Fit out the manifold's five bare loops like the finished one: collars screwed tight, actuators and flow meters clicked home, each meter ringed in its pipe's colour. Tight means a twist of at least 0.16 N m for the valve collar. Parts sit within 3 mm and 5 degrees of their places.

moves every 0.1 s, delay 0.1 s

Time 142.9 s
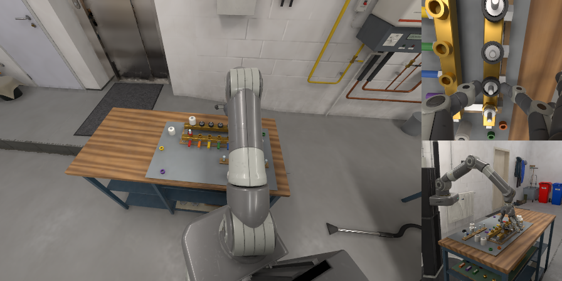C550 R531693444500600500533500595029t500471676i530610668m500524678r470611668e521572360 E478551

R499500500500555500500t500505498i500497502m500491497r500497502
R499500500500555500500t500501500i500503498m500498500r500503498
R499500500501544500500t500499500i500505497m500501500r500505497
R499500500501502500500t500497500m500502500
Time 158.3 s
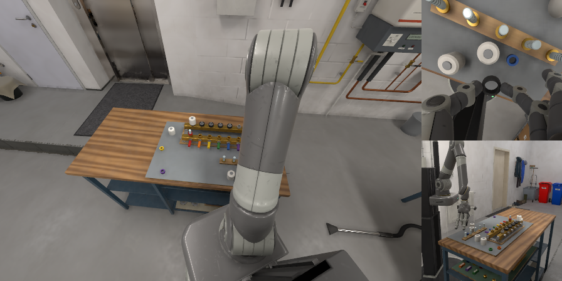C550 R551691363498600500594502535030t500471675i530595676m500525677r470606672e527536323 E478551

R497484564500451500500t500514496m500478492
R497489565500450500500t500516495m500476491
R496492565500450500500t500518494m500473489
R496493565501450500500
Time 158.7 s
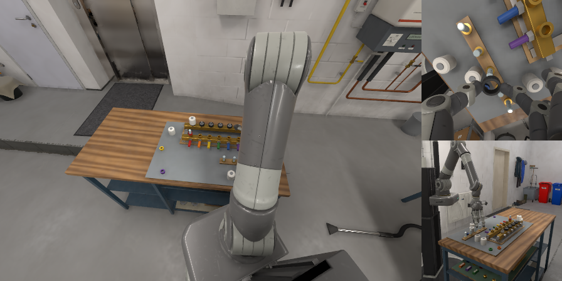C550 R550685391499600498545502590029t500472675i530595676m500524677r470606672e530542332 E478551

R496494565501450500500t500517494
R496495565501450500500
R496498564501450501500
R497502563501451501500
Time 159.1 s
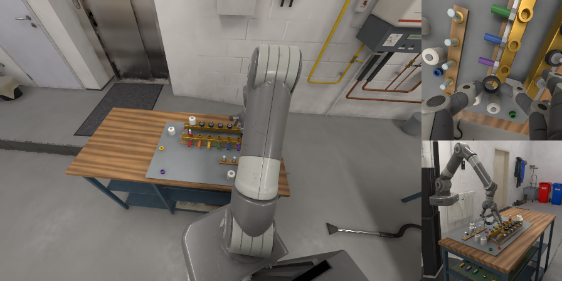C550 R548682419500600498469502595029t500472675i530595676m500524677r470606672e536554346 E478551

R498506559501454500500
R498514542501467500500
R499520522502483500500
R499514507502494500500
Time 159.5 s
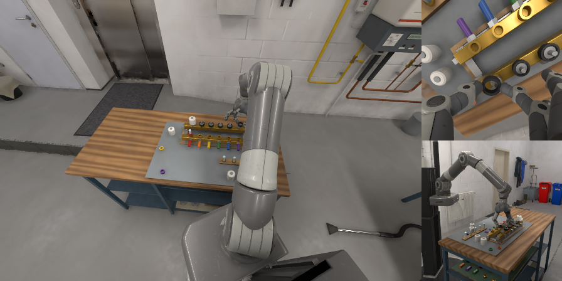C550 R547687441501600497421502562029t500472675i530595676m500524677r470606672e540570357 E478551

R499504501
R499500500501500500500t500515495i500499500m500476491r500502499
Rt500509497i500498501m500484495
Rt500506498i500499501m500489496
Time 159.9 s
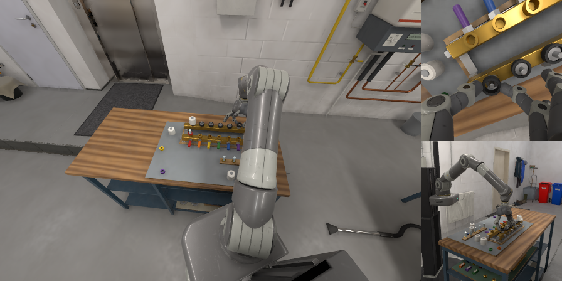C550 R547689442501600498419501559029t500472675i530594676m500524677r470606671e540570358 E478551

hold
R499500500500500501500i500501500
R498502500
R499504500
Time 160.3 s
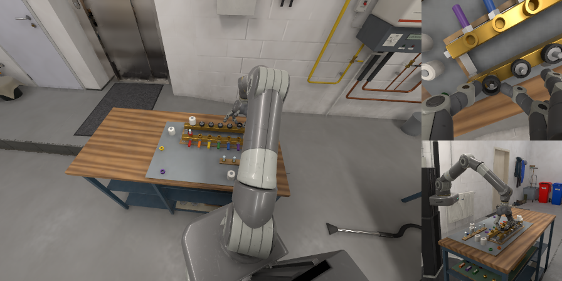C550 R547689442500600499419501559030t500471675i530594677m500525677r470607671e540570358 E478551

R500505500
R500505500
R500504500
R500504500
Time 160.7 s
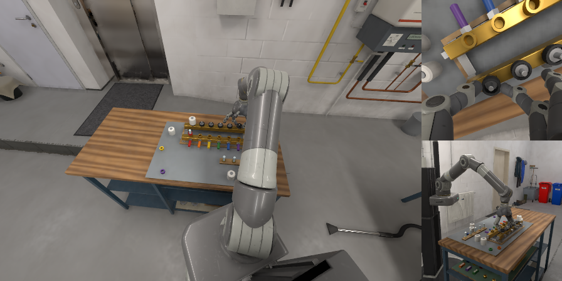C550 R546691442500600498420501559030t500471675i530595677m500524677r470607671e540571359 E478551

R500503500
hold
Rt500510498m500486496
Rt500508498m500489497
R500501500500502500500t500510498m500486496
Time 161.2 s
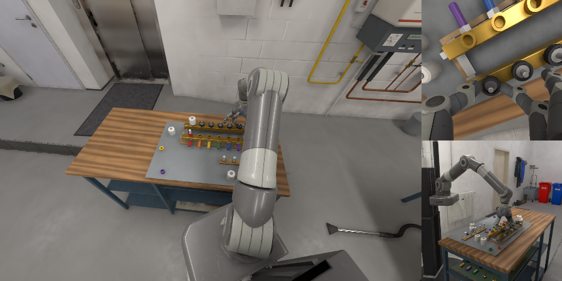C550 R547692442500600499419501559030t500471675i530595677m500524677r470607671e540572359 E478551

R500501499500519500500t500510497
R499501499500539500500m500485495
R499501499500550500500
R499501499500554500500m500484495
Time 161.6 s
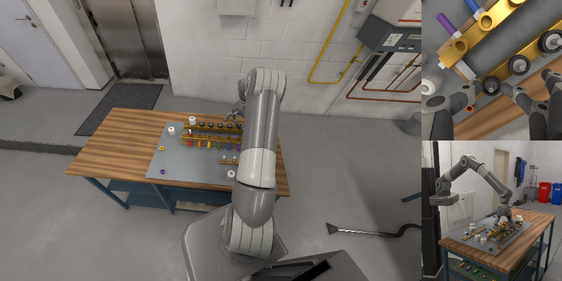C550 R547692442500600499449501586030t500471675i530595677m500524677r470608671e536571359 E478551

R499501500500556500500m500485495
R499501500500556500500t500509498m500486496
R499501500501555500500t500508498
R499501500501555500500m500487496
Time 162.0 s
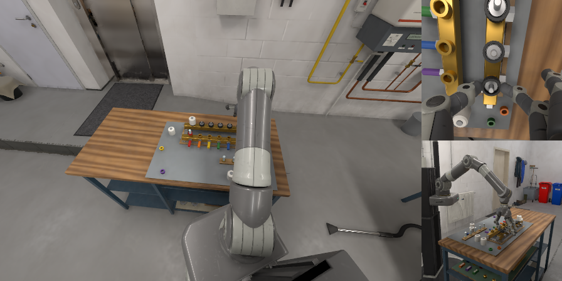C550 R547692442499600500530501595030t500471675i530595677m500524677r470608671e529571360 E478551

R499501500500555500500t500504499m500494498
R499501500499555500500t500500499m500501500
R499500500500530500500t500498500m500501500
R499501500500484500500t500497500m500502500
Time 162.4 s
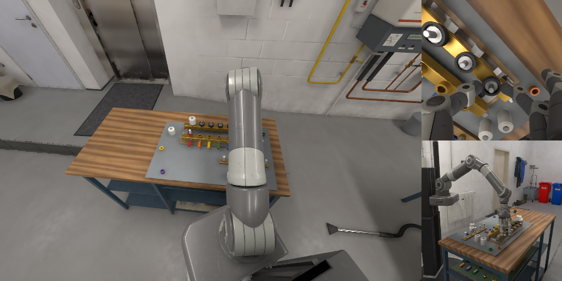C550 R547692442499600500589500545032t500471675i530595677m500526677r470608671e522572361 E478551

R500500500500453500500t500497500m500502500
R500500501501444499500
R500500500501444499500i500504498m500502500r500502499
R500500500500444500500t500499500i500517491m500502500r500509494
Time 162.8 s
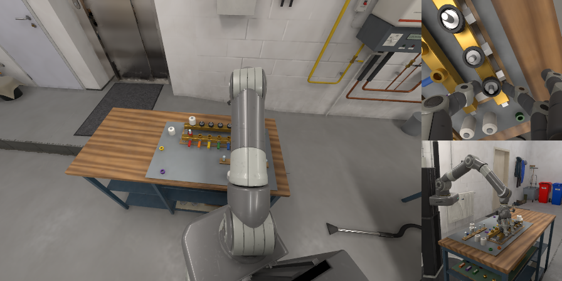C550 R546693442500600501542499591037t500468675i530595677m500528677r470608671e529570359 E478551

R500500501500444500500t500501500i500529481m500498500r500516487
R500501500500444500500t500504500i500520487m500493499r500512490
R499501499500445500500t500503501i500513489m500496501r500511491
R500500499500446499500t500503501m500498501
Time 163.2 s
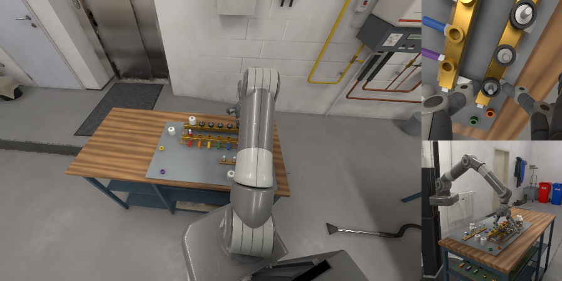C550 R546693442499600501458499591033t500469675i530620661m500526677r470618663e537571359 E478551

R500500500500467500500t500501500i500503497m500499500
R500500501500508500500t500504498i500498502m500493497r500501499
R500500501500540500500t500507498i500494505m500488496r500495504
R500500500500553500500t500507498i500492506r500491507
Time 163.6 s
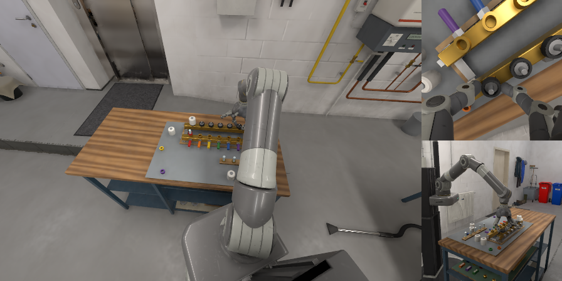C550 R546693442500600500440499580031t500470675i530622659m500525677r470622660e537571359 E478551

R500499500500555500500t500508498i500492506m500489497r500492507
R500499500500555501500t500509497i500492506m500487496r500495504
R500499499500555501500i500492505r500497502
R500499499500555500500i500492505r500497502
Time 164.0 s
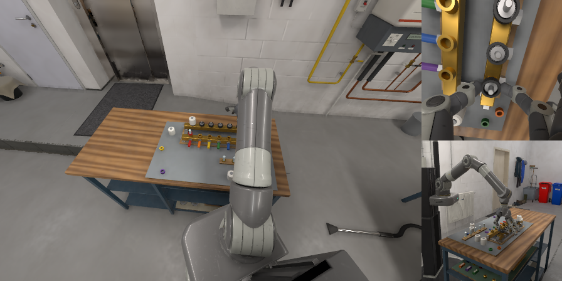C550 R547693442499600501520500598030t500471675i530612666m500524677r470611668e529571360 E478551

R500499499499555500500t500506498i500496503m500491497r500498501
R500499499500555500500t500502500i500502499m500497500r500501499
R500499500500546500500t500499500i500505497m500501500
R499499500500507500500t500497500m500502500
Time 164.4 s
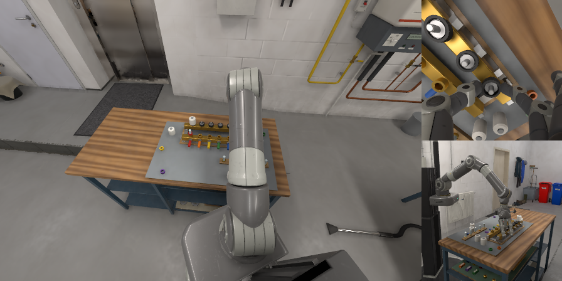C550 R547693442500600501586500551031t500471675i530609669m500525678r470609669e521572361 E478551

R500500500500465500500t500496500m500502499
R500500500500446500500m500502499r500501500
R500500500500443500500t500499500
R500500500500444500500t500499500i500505496m500503500r500506496
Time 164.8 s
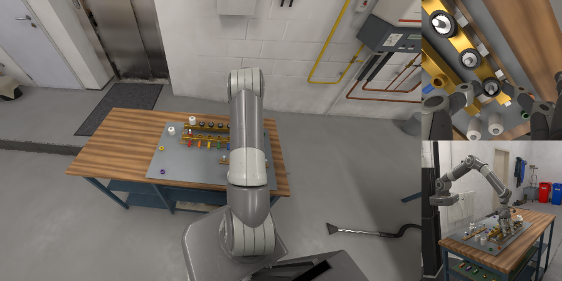C550 R546693442499600500551500586037t500467675i530612667m500528677r470611668e528571360 E478551

R500500500500444500500i500513490m500501501r500513489
R500500499501444500500t500503500i500510493m500496500r500511491
R500500499501444500500i500507494m500498501r500508493
R500499500500445499500t500504500m500496500
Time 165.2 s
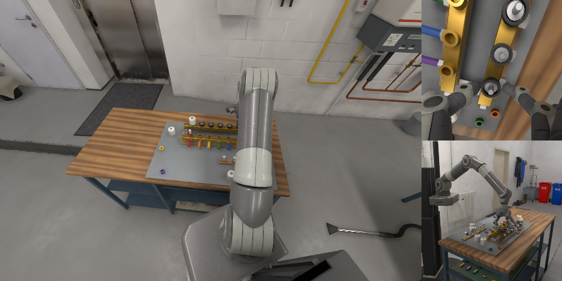C550 R546693442499600501468499595036t500468675i530624658m500528678r470622659e536570359 E478551

R500500501500452499500t500504500
R500500500500487500500t500501500i500503497m500497499
R500500500500528500500t500505499i500501499m500492498r500495504
R499500501500549500500t500508498i500497502m500486496r500493506
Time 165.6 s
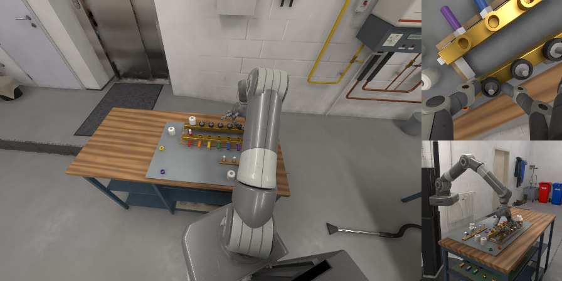C550 R546693442500600501433499574033t500470676i530620661m500526678r470624657e537571359 E478551

R500500500500554501500t500509498i500494505r500492506
R500500500500555501500t500510497i500494505m500487496r500492506
R500500500499555500500t500510497i500496503r500492506e486501502
R500500499499555500500i500496503r500492505
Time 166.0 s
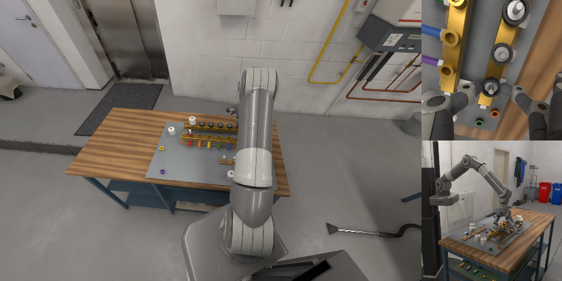C550 R546693442500600500510500600029t500472676i530612667m500524677r470614665e531571360 E478551

R500500499500555500500r500493505
R500500499500555500500t500504499i500499500m500494498r500499501
R500500499500555500500t500499500i500502498m500500501r500505497
R500500500500529500500t500498500i500503498m500501500
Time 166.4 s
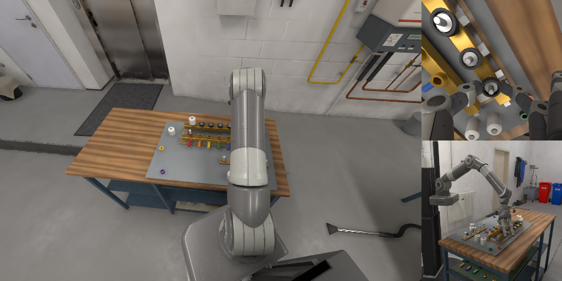C550 R547693442500600500581500558030t500472676i530608670m500525678r470609669e523572361 E478551

R499500500500483500500t500497500i500502499m500502500
R500500500500453500500t500496500i500501500m500503499
R500500500500444500500t500497500
R500500500500444500500i500501499m500503500r500502499
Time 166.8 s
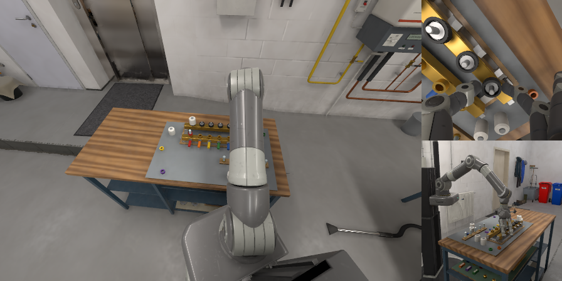C550 R547693442500600500561500579037t500468676i530612668m500528678r470613666e528571360 E478551

R500499500500444500500i500506495r500506495
R500499500501444500500t500502500i500514488m500498500r500510492
R500500500501444500500t500505499i500512491m500492499r500505495
R500500500500445499500t500505500i500512490m500496500r500508493
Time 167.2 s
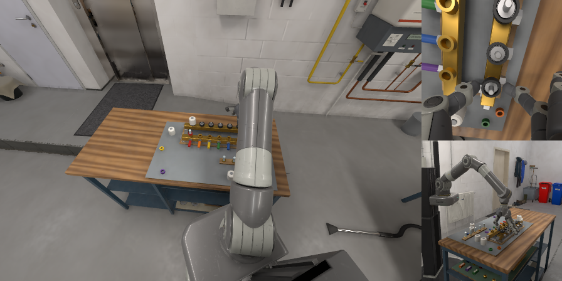C550 R546693442499600501478499598038t500468676i530615665m500529678r470619662e536571359 E478551

R500500500500446499500t500504500m500497500
R500500500500467500500t500501500r500502498
R500500500500508500500t500504499i500498502m500492498r500496503
R500500501500540500500t500507498i500493506m500486496r500493506
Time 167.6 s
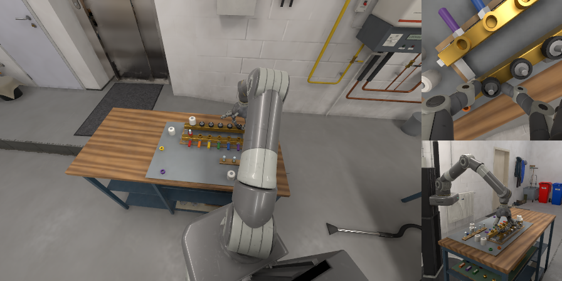C550 R546693442500600501428499570032t500470676i530624657m500526678r470624658e539571359 E478551

R500500501500553500500t500508497r500492506
R500499500500555501500t500510497i500492506m500486496r500492506
R501499499500555501500i500492506r500492506
R500499499500555500500i500492506r500492505
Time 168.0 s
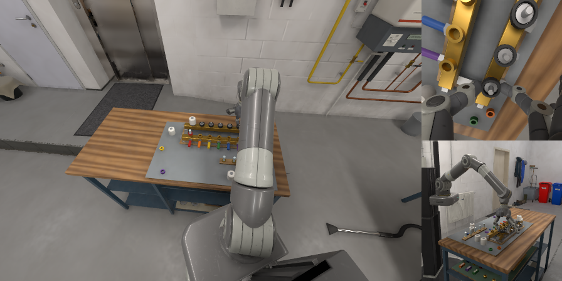C550 R546693442499600501499499600029t500471675i530615665m500524678r470614665e532571359 E478551

R500499499499555500500i500492505r500492505
R500500500500555501500t500506498i500496503m500490497r500496503
R500500499500554500500t500502499i500502498m500497499r500503499
R500499499500546500500t500499500i500505496m500501500r500505497
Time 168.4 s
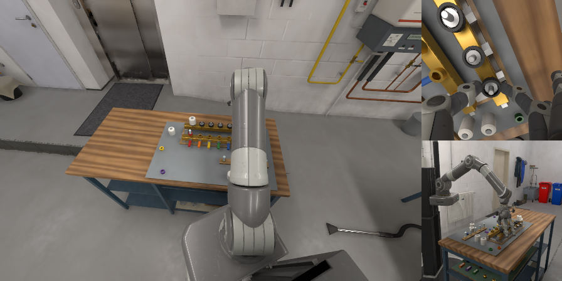C550 R547693442499600501575500566030t500471675i530608670m500524678r470607670e524572361 E478551

R500500500500507500500t500498500i500504497m500502500
R500500500500465500500t500496500m500503500
R500500500500447500500t500496500m500503500
R500500500500444500500t500496500
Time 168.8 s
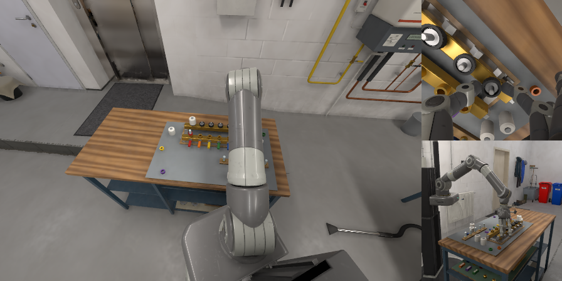C550 R547693442500600501569500572036t500469675i530613667m500528678r470611667e527571360 E478551

R499500500500443500500t500499500i500505496m500503500r500506496
R500499500500444499500t500499500i500512490m500500499r500513490
R500499500500444499500t500503500i500509493m500495499r500509492
R499500500500444500500i500507494m500497500r500506494
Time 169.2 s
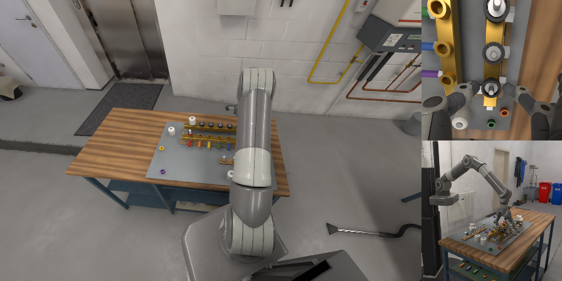C550 R546693442500600500489500599040t500466675i530620661m500530678r470620661e534571359 E478551

R500500500500446500500t500504501m500496501r500503497
R501500500500450500500t500504501
R500500500500468500500t500501500m500500501
R500500500500489500500t500503499i500499501m500495498r500499501
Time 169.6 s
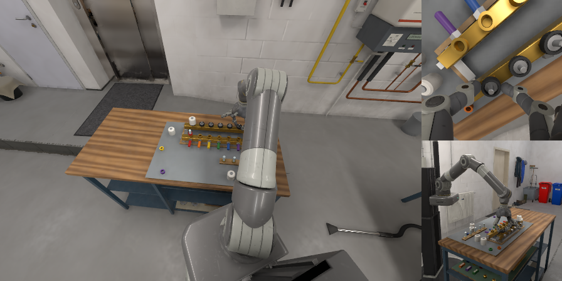C550 R547693442500600500422500563033t500470676i530624657m500526679r470624657e541571358 E478551

R499500500500498500500t500506498i500493506m500489496r500494505
Rt500509497m500486495r500493506
R500499500500503500500i500492506r500492506
R500499500500520500500t500510497i500492506m500487496r500492506
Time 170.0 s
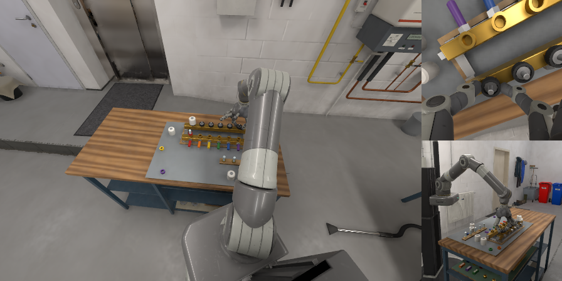C550 R546693442500600500419500559029t500471676i530619662m500524677r470619662e541571358 E478551

R500499500500540500500i500492506r500492506
R500499500500550500500i500492505r500492505
R500499500500553500500i500492505r500492505
R500499500500555501500i500492505r500492505
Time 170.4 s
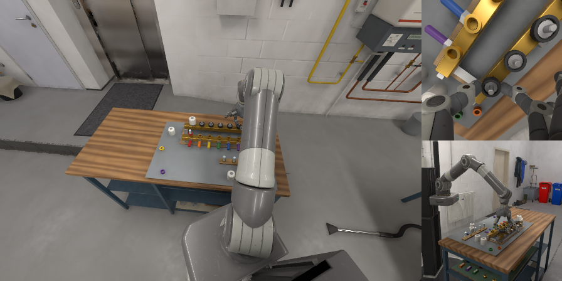C550 R547694442500600500468500595029t500471675i530608669m500524677r470609669e534571359 E478551

R500499500500555501500i500492505r500492505
R500499499500555500500i500492504r500492504
R499499499500555500500r500494503
R499499499500554500500t500504499i500501500m500494498r500499500
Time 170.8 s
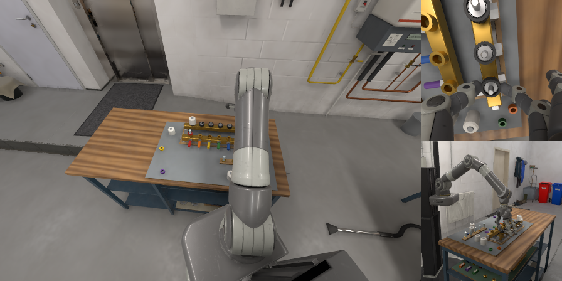C550 R547694442500600501550500586029t500472675i530599675m500524678r470599674e527571360 E478551

R500499500500554500500t500499500i500505498m500499500r500505498
R499499500500529500500t500498500m500501500
R499499500500484500500t500497500m500502500
R500500500500453500500t500496500m500503499
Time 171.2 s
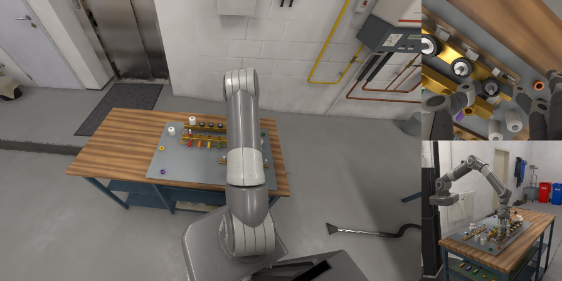C550 R547693442500600501587500549033t500470676i530602673m500527678r470603673e523572361 E478551

R501500500500444500500t500498500
R500500500500443500500t500499500i500502499m500503500r500501499
R500500500500444499500t500499500i500511492r500511493
R500500500500444499500t500501500i500522484m500501501r500521485
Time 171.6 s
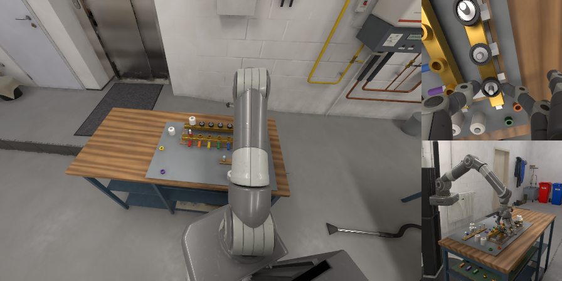C550 R547693442500600501521500598039t500467676i530604672m500529678r470604672e531571360 E478551

R500500500500444500500i500519486r500518486
R500500500500445500500t500505500m500495500
R500500499500446500500
R500500499500467500500t500501500m500499500
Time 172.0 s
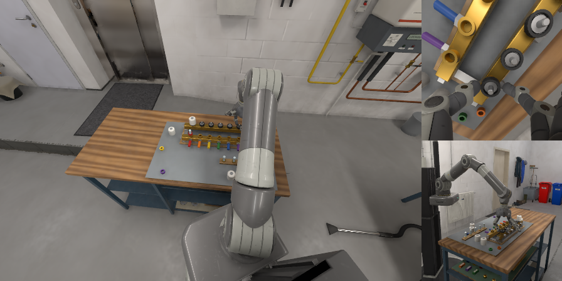C550 R546693442500600501440499580035t500470676i530624658m500528678r470620661e539571359 E478551

R500500500500509500500t500502499i500499500m500497499r500504496
R500500501500540500500t500505498i500496503m500491497r500501499
R499500501500553500500t500508497i500493506m500486495r500497502
R500499500500555500500t500508498i500492506m500488496r500495504
